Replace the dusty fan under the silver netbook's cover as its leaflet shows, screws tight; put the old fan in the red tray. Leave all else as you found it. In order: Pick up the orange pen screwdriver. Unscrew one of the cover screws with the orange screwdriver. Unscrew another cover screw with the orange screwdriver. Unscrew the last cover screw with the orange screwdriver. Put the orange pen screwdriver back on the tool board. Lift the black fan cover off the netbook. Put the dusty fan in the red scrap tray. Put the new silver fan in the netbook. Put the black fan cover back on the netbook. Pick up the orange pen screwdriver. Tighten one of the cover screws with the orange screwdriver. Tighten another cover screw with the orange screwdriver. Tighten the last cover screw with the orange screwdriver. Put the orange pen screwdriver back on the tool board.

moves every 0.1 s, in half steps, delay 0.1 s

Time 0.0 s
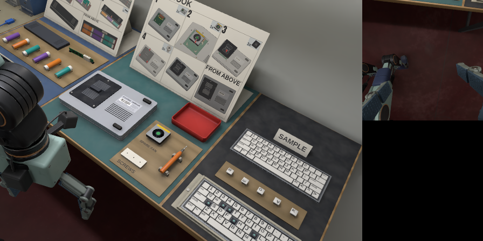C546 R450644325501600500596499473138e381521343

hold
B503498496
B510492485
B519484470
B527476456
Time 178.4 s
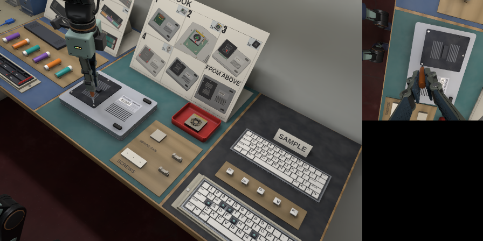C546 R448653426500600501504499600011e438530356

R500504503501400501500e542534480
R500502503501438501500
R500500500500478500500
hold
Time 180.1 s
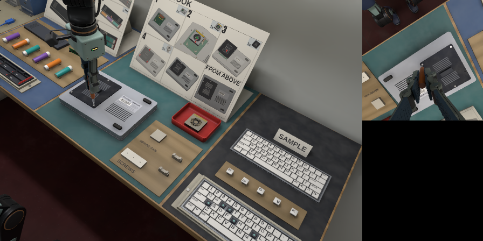C546 R448656426500600501439499579011e446537353

R500510500500550500500
R500510497500594500500
R499510499501614499500
R499510499499618499500
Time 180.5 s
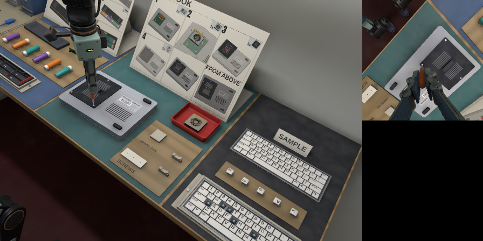C546 R448656426500600501471499596011e442534356

R499510499499620499500e466480528
R499510499499620499500
R499510499501618499500
R497510500501618499500
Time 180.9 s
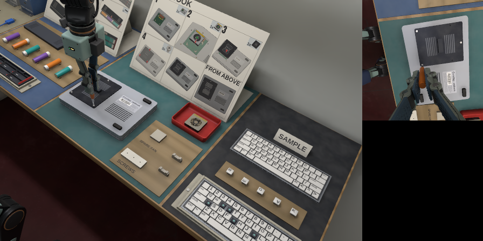C546 R448656426501600500556500583011e434528361

R497510500499620499500
R499510501499620499500
R499510501499620499500
R499510501500618497500
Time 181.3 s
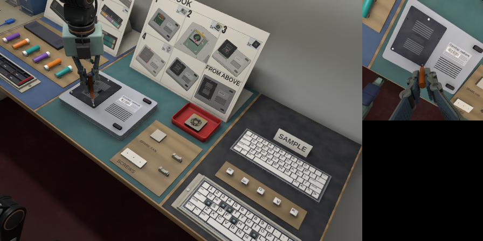C546 R447656426501600499600499508011e426525367

R499510501500620497500e477496522
R500510500500618497500
R500510500500618500500
R500510500500620500500
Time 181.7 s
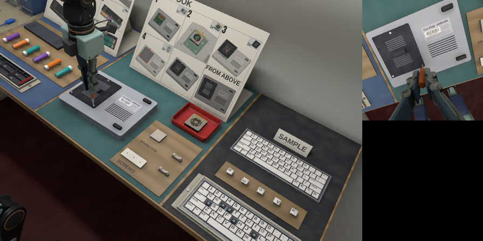C546 R447656426501600499569499428011e420523372

R499510501499618499500
R499510501499618499500
R499510501499620499500
R500510500499620499500
